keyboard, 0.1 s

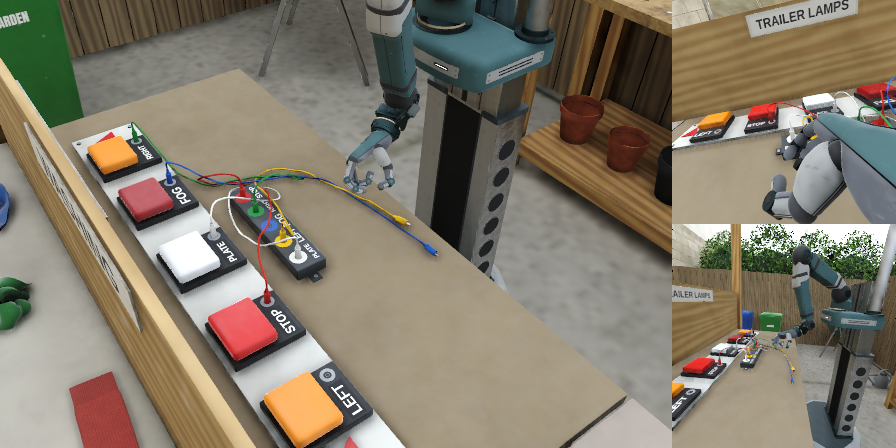R 76 877 1073, 20 62 -76, -97 1 -25, 13, tips 17 27 106, 17 67 108, 6 43 74. Base. Camera 1005, 0 67 74, 100 0 0

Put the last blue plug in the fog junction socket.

> d22 f14 w3 i1 q3 j1
